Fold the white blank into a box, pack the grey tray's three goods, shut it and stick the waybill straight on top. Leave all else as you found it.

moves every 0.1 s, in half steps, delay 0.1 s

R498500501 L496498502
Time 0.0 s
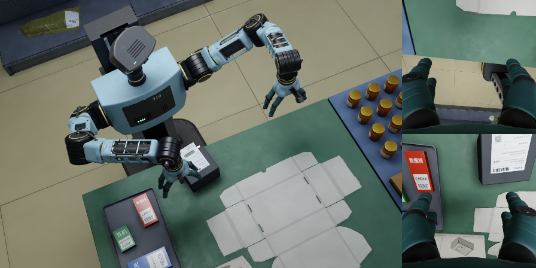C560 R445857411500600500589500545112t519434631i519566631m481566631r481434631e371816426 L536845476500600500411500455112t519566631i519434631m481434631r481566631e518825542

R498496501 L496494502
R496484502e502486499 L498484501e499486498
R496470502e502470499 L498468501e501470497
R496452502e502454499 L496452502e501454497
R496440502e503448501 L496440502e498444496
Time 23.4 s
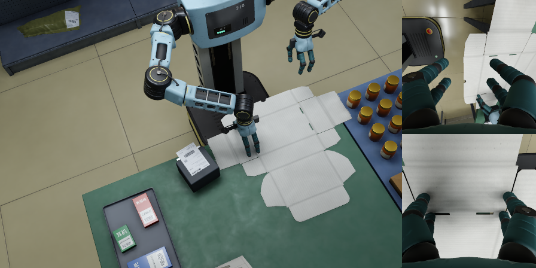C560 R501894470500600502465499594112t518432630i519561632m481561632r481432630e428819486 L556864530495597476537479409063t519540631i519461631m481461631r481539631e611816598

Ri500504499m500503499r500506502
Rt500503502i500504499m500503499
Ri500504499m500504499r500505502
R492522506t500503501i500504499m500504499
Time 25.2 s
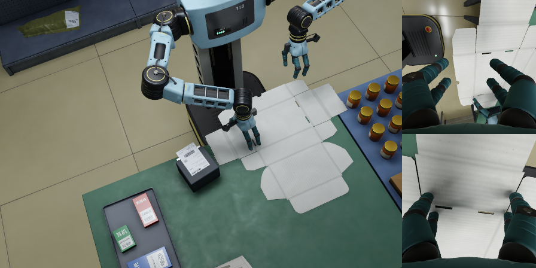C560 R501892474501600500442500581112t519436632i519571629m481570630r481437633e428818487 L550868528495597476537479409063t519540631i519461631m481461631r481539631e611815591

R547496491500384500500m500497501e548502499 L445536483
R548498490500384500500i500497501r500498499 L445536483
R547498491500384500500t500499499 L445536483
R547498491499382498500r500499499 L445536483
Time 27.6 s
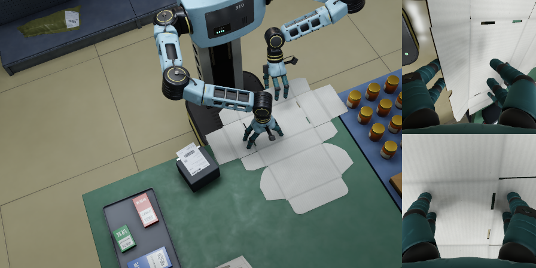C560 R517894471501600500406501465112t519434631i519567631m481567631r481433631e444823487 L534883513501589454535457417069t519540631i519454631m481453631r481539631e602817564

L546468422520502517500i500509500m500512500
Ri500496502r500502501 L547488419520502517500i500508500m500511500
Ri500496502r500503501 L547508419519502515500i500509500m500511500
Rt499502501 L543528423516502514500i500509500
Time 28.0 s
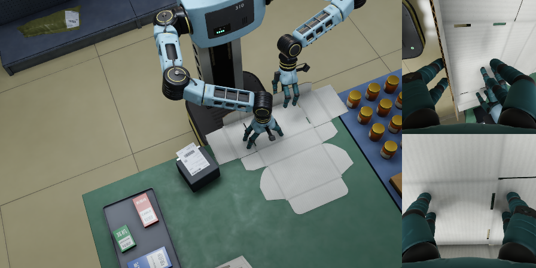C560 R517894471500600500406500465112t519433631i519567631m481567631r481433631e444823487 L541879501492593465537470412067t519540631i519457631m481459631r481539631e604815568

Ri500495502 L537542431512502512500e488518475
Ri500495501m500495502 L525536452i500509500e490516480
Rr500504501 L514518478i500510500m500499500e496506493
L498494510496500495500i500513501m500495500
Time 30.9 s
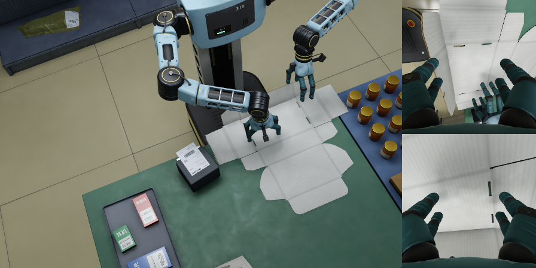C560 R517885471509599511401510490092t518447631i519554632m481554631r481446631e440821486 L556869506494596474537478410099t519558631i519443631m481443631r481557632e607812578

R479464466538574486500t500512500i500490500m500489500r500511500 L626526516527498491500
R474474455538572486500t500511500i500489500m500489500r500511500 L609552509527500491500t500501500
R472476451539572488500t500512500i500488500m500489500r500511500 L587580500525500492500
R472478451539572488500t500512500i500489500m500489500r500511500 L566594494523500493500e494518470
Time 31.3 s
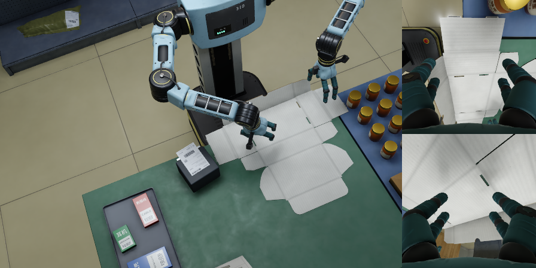C560 R514879465525594526408515535066t518461631i519543631m481542631r481458631e433822486 L576875508497599489537491407104t519560631i519440631m481440631r481560631e610815584

R469478451539572490500t500512500i500488500m500489500r500511500e465512502 L553592494519498493500
R470478452541572489500t500505500i500488500m500488500r500512500e467510501 L534576497e494516474
R470478452541570489500t500504500i500495500m500495500r500505500 L515558499505500497500
R471478454542570490500i500494500m500494500r500505500 L503550501
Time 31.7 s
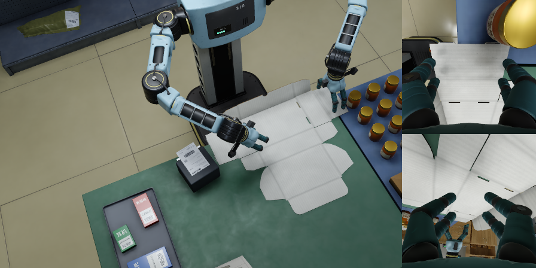C560 R510875457543584533432506573041t518472631i519530631m481530632r481471632e427824486 L585890507500600500537500407104t519561631i519440631m481440631r481560631e609818579

R473478453542570490500t500504499i500496499m500496499r500504499 L501540502
R473478453545570491500t500507499i500490498m500490498r500510498 L498528501499500498500
R473480453547568491500t500501500i500498500m500499500r500502500
R474480452548568490500t500498500 L501522497
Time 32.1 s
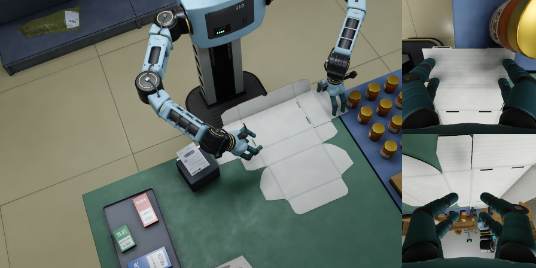C560 R506871449560573531467487593030t518477631i519524630m481523631r481477631e421826487 L585894507500600500537500407105t519560631i519440631m481439631r481560631e609821578

R477482453548566490500 L504524494500502500500
R479486452548566488500t500498500r500498500 L504522494
R484494450549566487500 L504520494m500502501
R492506448551564486500 L503516496495502498500
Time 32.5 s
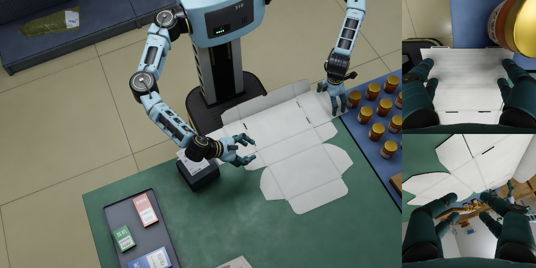C560 R502867441576561524502462592034t518474631i519525631m481525631r481475631e416828488 L585894506500600499537499407106t519560631i519437630m481437630r481559631e608821577

R496514446551564486500 L502512499487502495500i500504502m500504502
R499518447553564485500 L499510503480502492500i500506502m500506502r500503499
R500518449553564485500 L499508507475500490500
R500518451552562483500 L499506507472500489500i500509503m500509503r500503499
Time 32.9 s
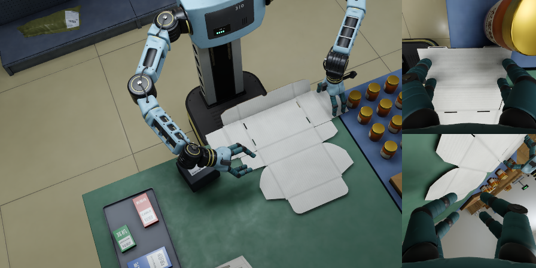C560 R501869431586549510529435570034t518474631i519525631m481526631r481475631e413832489 L585894506503600493536492407109t519560631i519435629m481435629r481559631e609821579

R502520450553560481500 L500506504471500490500t500501500i500509503m500509503r500503500
R502520450552560479500 L500504504471500490500i500510503m500510503
R500520451550558480500 L500504504473500491500i500510503
R500514464536542487500 L501506502480500492500t500499500i500511503m500510503
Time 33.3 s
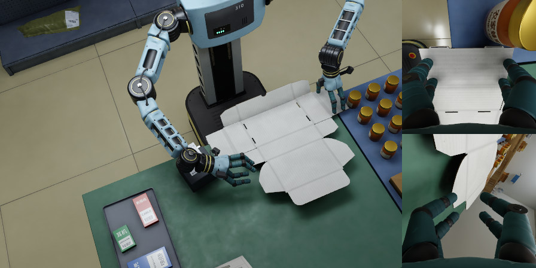C560 R502872422592539492539414533034t518474631i519525631m481526631r481475631e412836490 L585893507508597478535476409109t519561631i519437630m481437630r481561631e611821586

R502508481519522493500 Lm500510503
Li500511503m500511503
Li500511503r500500499
Lm500511503
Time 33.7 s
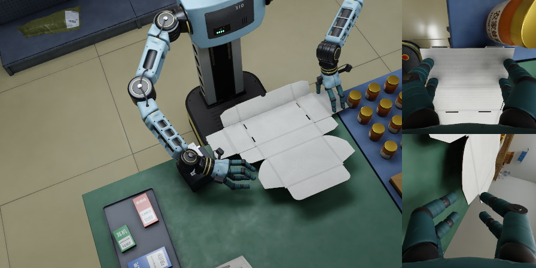C560 R502874419592537484539409517034t518474631i519525631m481526631r481475631e412837491 L585892508511596473534471411108t519562631i519438630m481438630r481562631e611822589

Lt500498501i500512503m500512503r500499500
hold
Lt500497501
R504500500 Li500512503m500513504
Li500513504r500498501
Lt500497501i500513503
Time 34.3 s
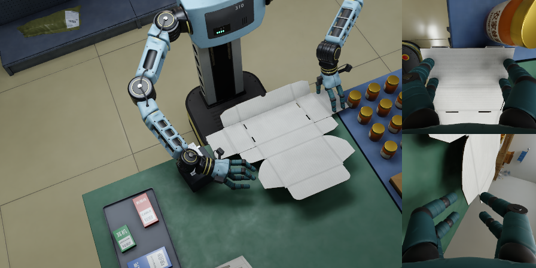C560 R502874419592537484539410517034t518474631i519525631m481526631r481475631e412837491 L585892508511596473534471411107t519561631i519438631m481438631r481562631e611822589

Lt500496501
Lm500514503r500498501
hold
Lr500497501
R511504499t500505500i500495500m500494500r500505500
R529512495
R543518492i500494500m500494500r500505500 Lt499497501
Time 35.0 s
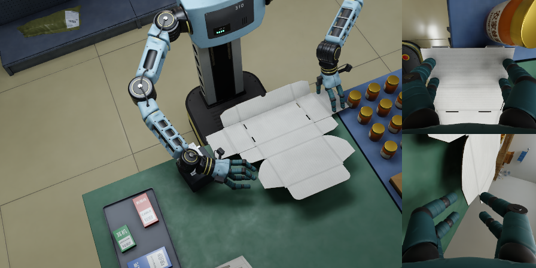C560 R502874419592537484539410517033t518475631i519524631m481525631r481475631e412837491 L585892508511596473534471411104t519560631i519440631m481439631r481561631e611822589

R553522490t500504500i500494500m500494500r500505500 Lr500497501
R556522491t500504500i500495500m500494500r500505500 Lr500496501
R556522491t500504500i500495500m500494500r500505500 Lt500497501m500514503
R546518493t500499500i500494500m500494500r500505500 Lm500514502
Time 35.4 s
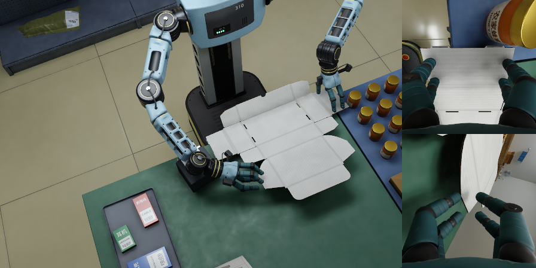C560 R510877417592536484539410517021t518481631i519518631m481517631r481482631e420839489 L585892508511596473534471411103t518560631i519440631m481439631r481561631e611822589

R529510495i500495500m500494500r500505500
Ri500495500m500494500r500505500
Ri500494500m500494500r500505500 Li500510502
Ri500495500m500494500r500505500
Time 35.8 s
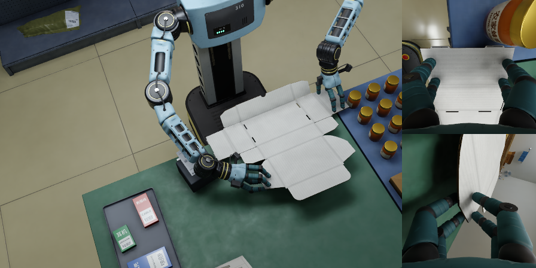C560 R516879416592537484539410517016t518480631i519512631m481511632r481487631e426841488 L585892508511596473534471411103t518560631i519440631m481441631r481561631e611822589

Ri500494500m500495500r500505500
Rt500501500i500497499m500496498r500503499 Lt500498500m500512502
Rt500505498i500493496m500492495r500508496
Rt500509497i500488493m500486492r500514493 Lm500511503r500496501
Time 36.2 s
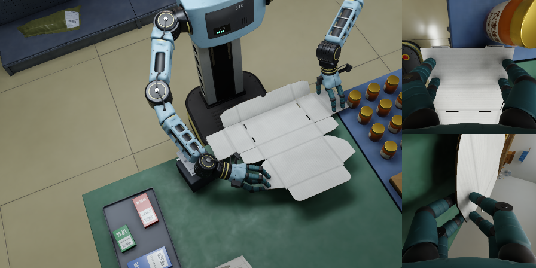C560 R516879416592537484539410517011t518480631i519508632m481507632r481489632e426841488 L585892508511596473534471411103t518560631i519440631m481441631r481561631e611822589

Rt500510497i500485492m500484492r500517492
Li500509503
R500502500m500486493 Lt501499501m500510503
Rt500503499r500517492
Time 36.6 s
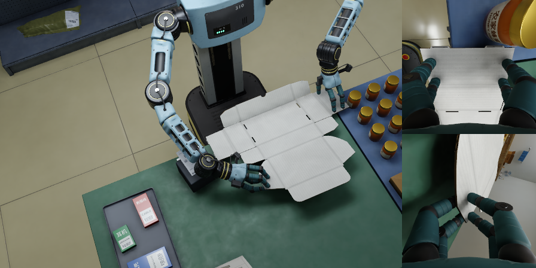C560 R516879416592536484539409517001t518488629i519504629m481504630r481489631e426841488 L585892507510596473534471411102t518559631i519441631m481441631r481560631e611822589

Lt501500501
Li500508502
R499502498 Lm500509502
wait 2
Lt500500499i500507501m500508502r500497500
hold
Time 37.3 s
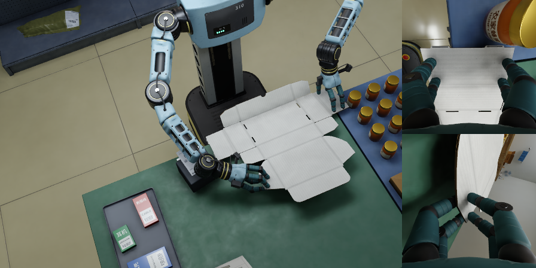C560 R516879416592536484539409517001t518488629i519504629m481504630r481490631e426841488 L585892508511596473534471410103t519560631i519441632m481441632r481559631e611822589

Lr500498500
R498500501496498500500 L505512496497500499500m500508502
R497492504475490494500 L505518493513500505500i500506501m500507502
R495486509451480491500 L508522489530498512500r500499501
R493482517432472489500 L507526488541498516500i500505501
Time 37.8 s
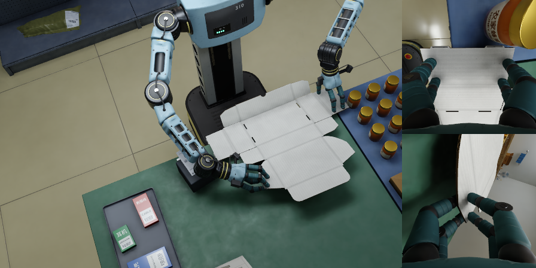C560 R516878417593534484537410525000t518488629i519504629m481504630r481490631e426842488 L585893507508597478534476409102t519560631i519441631m481441632r481559631e611822588

R489478523425470488500e473524513 L507530488543500515500
R486464536420474488500r500516492e452520517 L505526491529500508500t500501501m500506502
R483448546419478484500t500501499i500486492m500488493r500517492e435518523 L503524496i500505502
R478438560416480483500i500484491m500490494 Li500505502m500507502r500500501
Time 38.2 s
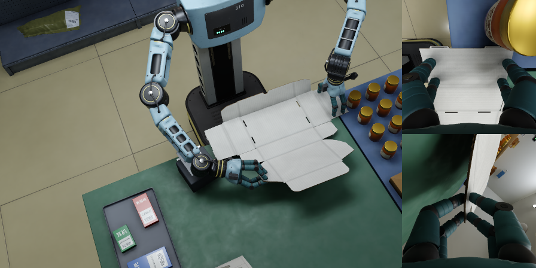C560 R514874421597520487524427564001t518490628i519506631m481502629r481488631e421846490 L585894506500600500535500406103t519560631i519441631m481440631r481559631e608821577

R476436570418480482500i500486492m500490494 Li500504502
R472440578420478481500t500501500
R469446587421474479500i500487493 Li500503501m500506501
R465456597421468479500i500488494 Lr500501500
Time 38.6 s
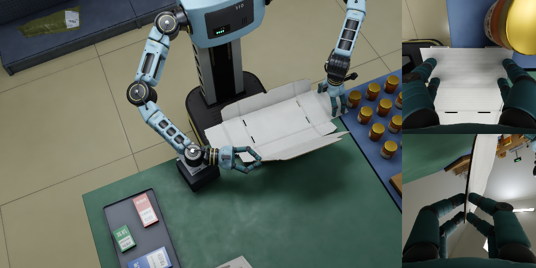C560 R509863433600505492509463592000t518489628i519505630m481501629r481487632e409849495 L585894506500600500534500406103t518560632i519441632m481440632r481559632e608821576

R464466604423464480500 Lt500501499i500502501
R462480610425460479500t500502499i500490495
R464494609428456480500
R466508608431452482500 Li500501501r500502500
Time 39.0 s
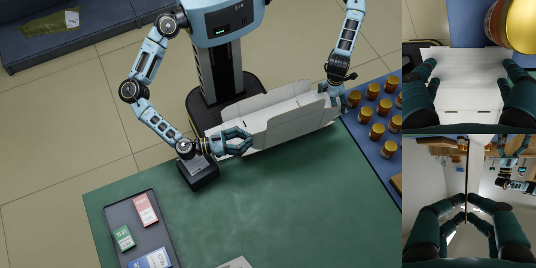C560 R502857450599493512488506599000t518488629i519504629m481502629r481488631e400853501 L585894506501600500534500406103t518561631i519441631m481441631r481559632e608821576

R469520604433448486500t500503498i500492496r500517492
R470534602435444490500t500504498i500493496r500516493
R472546596435444494500m500488493 Lm500505501r500503499
R476558592432448498500i500494497m500486492r500514494 Lt500499500m500504501
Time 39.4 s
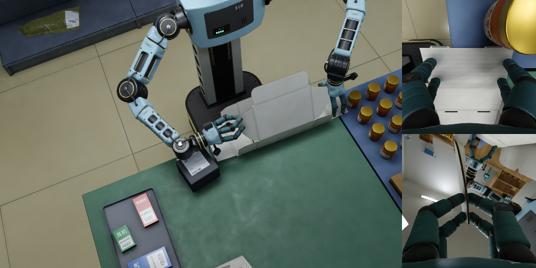C560 R495860468591494542465545582000t518487628i519503629m481504630r481490630e398855504 L585894506501600500534500406104t518561631i519441632m481441631r481559632e608821576

R478568587429454501500m500485492r500513495 Li500500501
R481580583425460501500t500504499m500485492 Li500500501
R484584572427468500500r500511496 Li500499500r500503499
R494564552447478501500 Lm500503501r500503499
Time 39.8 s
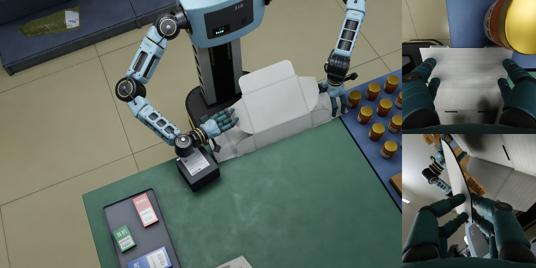C560 R489871482578515560450574546000t518488627i519504629m481508631r481492629e397854505 L585894506501600500535500406103t519560631i519441632m481441631r481560631e608821576

R504532527477488502500t500503500m500481490r500509497
R519482489521502506500
R532442456559516507500e531502478 L503520501498498501500r500503500
R541422429580530505500 Li500500499m500502501
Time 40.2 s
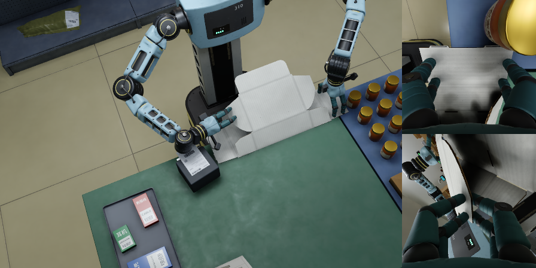C560 R488874484576521562449578536000t518488627i519504630m481508631r481492630e394854506 L585894506500600501535500406104t519560631i519440632m481441631r481560631e608821576

R545422414587540504500m500479489r500508497
R547432401585550505500 Lr500502500
R548446394584558508500m500480489
R551464386582560513500r500510496
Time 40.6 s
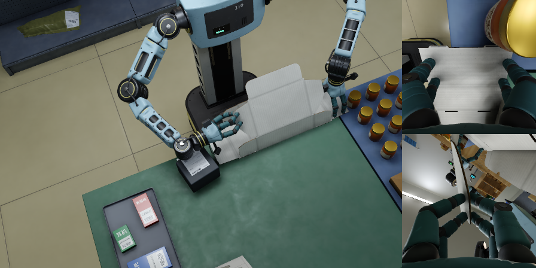C560 R493862472587499550458554573000t518488628i519504629m481506630r481491630e399854503 L585894506500600500536500407104t519560631i519440631m481441631r481561631e608821576

R553480381582560518500t501504499r500512496 Lt499500501i500500501
R555498375583556524500m500484491r500513495 Lm500502502r500501500
R554510378581548525500m500486492r500515494
R539514412560534517500t500503498 Lm500501501
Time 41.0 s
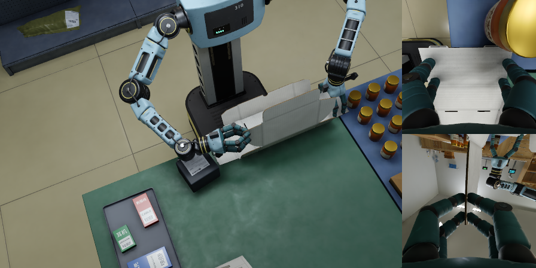C560 R502857449599493513488504599000t519488628i519504629m481501628r481488631e400854502 L586894506500600500536500407104t519560631i519439631m481440631r481561631e608821577

R525510452i500493497m500488493r500517493
hold
R506502495504504503500
Lr500501499
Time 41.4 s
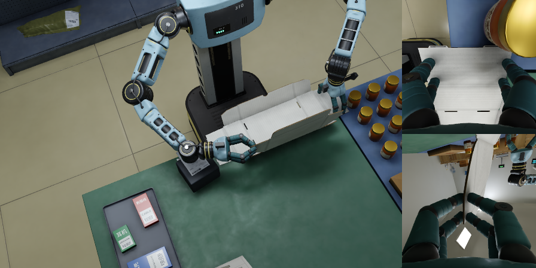C560 R506858440600497501499484599000t519488628i519504629m481501628r481487632e404852499 L586894506500600500536500407104t519560632i519439631m481440631r481561631e608821576

Rr500518492 Lt500501499
Li500501500
Rt500502500i500497499m500494497r500509497
R504500498500500500500t500501500i500499500m500499500r500499500 Lt499502500r500501500
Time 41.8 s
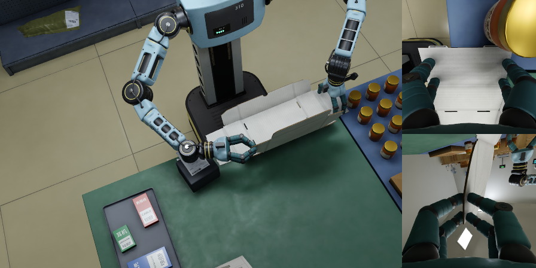C560 R506858440600498500499483599000t519488628i519504629m481501628r481487632e404852499 L586894506500600500536500407104t519560631i519439631m481440631r481561631e608821576

R498500496503502501500t500498500i500502500m500502500r500498500 Lr500500501
R493496495t500496500i500504500m500504500r500496500 Lr500499500
R479486494503502501500t500488501i500518501m500519501r500489499
R462474492503502501500t500486502i500521500m500521502r500487498
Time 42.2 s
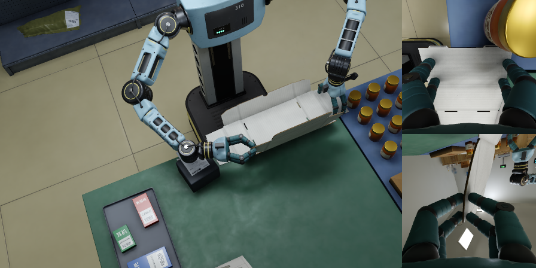C560 R505858439600498499500482598005t519485628i519507630m481503628r481483632e403852499 L586894506500600500536500407105t518560631i519439631m481440631r481561631e608821576

R448466490504502500500t500491502i500517501m500518502r500491499 L500520504i500502500
R442460491505502502500t500497501i500508500m500511501r500497499 Lt500501500i500502501
R450466493t500500501
Lr500499501
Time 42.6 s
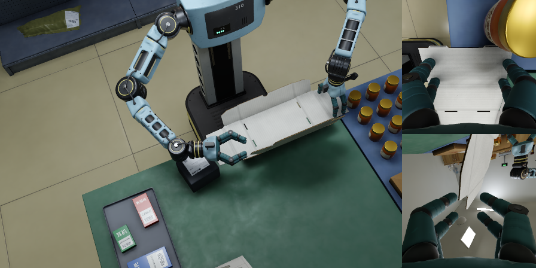C560 R497852438600499498502479598034t519475630i519525631m481523631r481473631e398848501 L586894506500600500536500407105t518561631i519440631m481440631r481561630e608821576

R488492499r500501500 Lm500501500
hold
hold
hold
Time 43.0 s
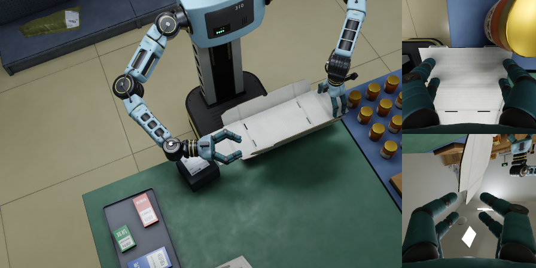C560 R494851437600499498502479598034t519475631i519525631m481524631r481474631e396847501 L585894506500600500536500407105t518561631i519440631m481440631r481561631e608821576

Lr500498501
Lm500500501
R504498500
R505498502
Lt500500499
Lr500498501
Li500502500
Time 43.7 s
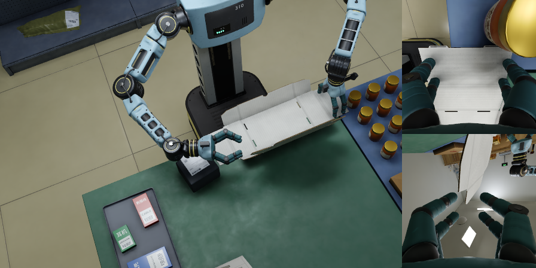C560 R494850437600499498502479598034t519475631i519525631m481525631r481474631e396847501 L586894506500600500536500407105t518561631i519440631m481440631r481561631e608821576

Lr500497501
hold
Rt500494500i500507500m500507500r500494500 Lt500500501
Rt500482500i500518500m500519500r500482500
Rt500471500i500530500m500530500r500471500
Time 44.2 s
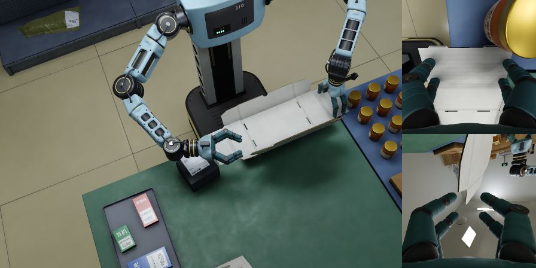C560 R494850437600499498502479598039t519472631i519527631m481527631r481472631e396847501 L586894506499600500536500407105t518560631i519440631m481440631r481561631e608821577

Rt500468500i500533501m500533501r500468501
Rt500478500r500475500
Rt500486499i500517499m500517499r500483499 Li500502501r500496501
Ri500508499m500508499 Lm500500499
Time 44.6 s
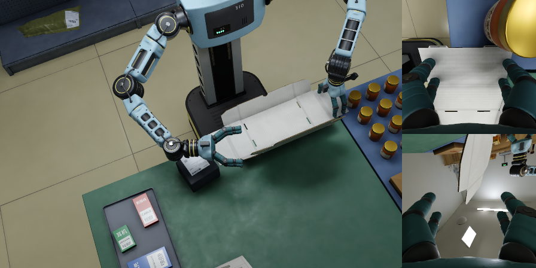C560 R494850437600499498502479598106t519438632i519560632m481560632r481440632e396847501 L586894506500600500536500407105t518561631i519440631m481440631r481561631e608821577

Lm500500499
Lt501500500
R508504503499500503500t500506500i500494500m500494500r500506500 Lm500500501
R527528514498502519500t500507501i500495501m500495501r500505501 Lr500496501
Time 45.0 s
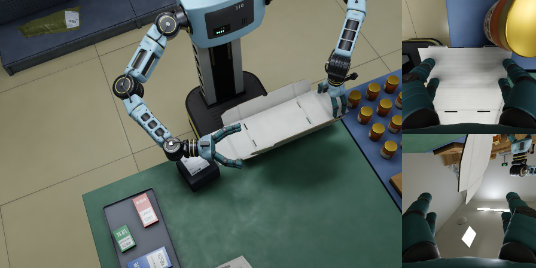C560 R494850437600499498502479598112t519434631i519566631m481566631r481434631e396847501 L586894506500600500536500407105t519560631i519439631m481439630r481561631e608821576

R549554527495504536500t500506502i500492503m500492503r500508503 L500522504
R557574534493504546500t500504500i500496500m500496500r500504500 Lm500501501
R552584534492502546500t500503499 L500522504
R538588528493498541500i500500498m500500498r500500498 Lt500499500
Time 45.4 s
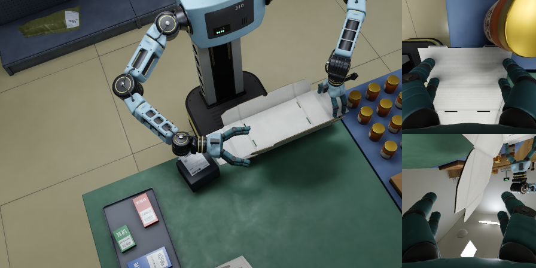C560 R501860442598518496507482598100t519442632i519559633m481558633r481441633e396845501 L586894505500600500536500407105t519560631i519439631m481439631r481561631e608821576

R527588523494494534500t500503500i500498499m500498499r500501499
R520588522497490530500t500502500i500497499m500497499r500503499 Lt499500500
R515586522496488529500t500501500i500498500m500499500r500502500e525498483 Li500503502
R514578524488480530500t500505500i500494501m500494501r500507501e527494482
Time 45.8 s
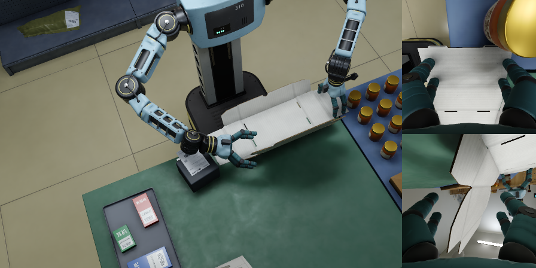C560 R506875446593537499506487599095t519445631i519556631m481556631r481443631e399844498 L586894505500600500536500407105t519560631i519439631m481439631r481560631e608821576

R511566528480470532500t499500500i500499500m500499500r500501500 Li500504502m500502501
R510552533469458537500t500504501i500493501m500493501r500507501
R509538536463452538500t500498499i500501499m500501499r500499499
R522522536469466528500t500499499 Li500504501
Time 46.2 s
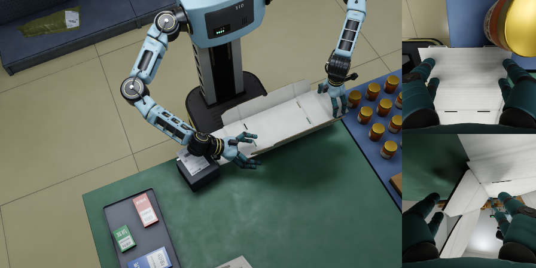C560 R507886450586551508493497600090t518447631i519553632m481553632r481446632e404843495 L586894505500600500536500407105t518560631i519439631m481439631r481561631e608821576

R537510535482486518500t500498499
R538502541495506507500t500499500 Lr500495502
R526500549498518501500
R512500561501526497500
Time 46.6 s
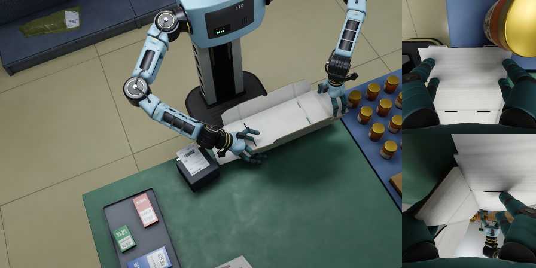C560 R511889456577563509482509598094t518444630i519554631m481555631r481444631e407840493 L586894505500600500536500407105t518560631i519439631m481439631r481561631e608821576

R507504570501526497500r500502501
R508516563504518498500t500505502 Li500505501
R510524542505510497500t500505502 Lt500499501m500502501
R506526522t500503501 Lm500502500
